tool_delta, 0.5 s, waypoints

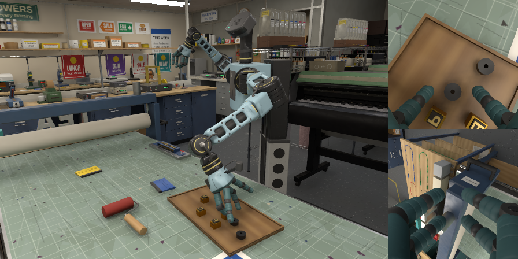R -113 59 1841, -52 82 24, 63 56 -53, 18, tips 19 -17 131, 19 17 131, -19 17 131, -19 -17 131. L 122 448 740, 51 82 -27, -47 0 -88, 112, tips 19 92 115, 19 -92 115, -19 -32 132, -19 32 131. Base. Camera 514, -1 26 97, 100 3 0

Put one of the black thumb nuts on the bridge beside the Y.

R500500500500500500499t500500499i500500501m500500501r500501499 L490497513513500482500t500500500i500500499m500500500r500500500 B500500500
